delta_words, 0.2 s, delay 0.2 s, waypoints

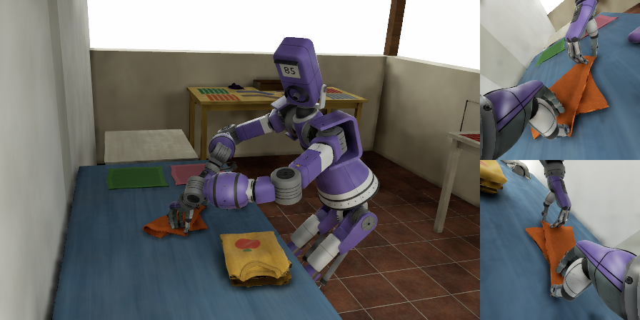R -121 737 1577, -3 100 -4, -70 -5 -71, 26, tips 15 26 124, 21 67 125, 4 67 125, -13 68 122. L -171 735 1376, -3 100 4, 58 5 -81, 26, tips 15 -27 125, 21 -67 125, 4 -68 126, -13 -68 122. Base. Camera 1560, 1 32 95, 100 -5 0

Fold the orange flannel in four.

R left 1 down 7 near 1t500500500i500500500m500500500r500500500 L down 6 open 1t500500500i500500500m500500500r500500500 B500500500
